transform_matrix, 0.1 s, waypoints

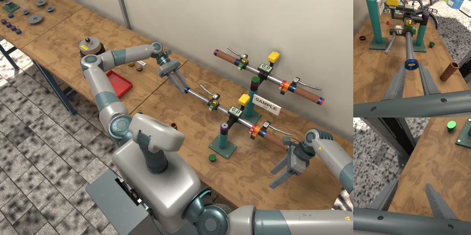R 412 -252 171, -47 19 -86, 83 43 -36, 71. L 500 364 169, -4 -85 -53, -96 -12 26, 34. Base. Camera -108 -372 1279, 34 47 -82, 73 -68 -9
right matrix: -0.309 0.827 -0.471 0.412 0.881 0.435 0.186 -0.252 0.358 -0.357 -0.863 0.171; gripper: 0.071
left matrix: 0.287 -0.957 -0.038 0.500 -0.514 -0.120 -0.849 0.364 0.808 0.263 -0.527 0.169; gripper: 0.034
base: 0.000 0.000 0.000

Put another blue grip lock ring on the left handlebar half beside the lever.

right matrix: -0.309 0.826 -0.471 0.413 0.881 0.435 0.187 -0.253 0.360 -0.357 -0.862 0.170
left matrix: 0.301 -0.953 -0.037 0.502 -0.514 -0.130 -0.848 0.348 0.803 0.274 -0.529 0.169; gripper: 0.000
base: 0.000 0.000 0.001
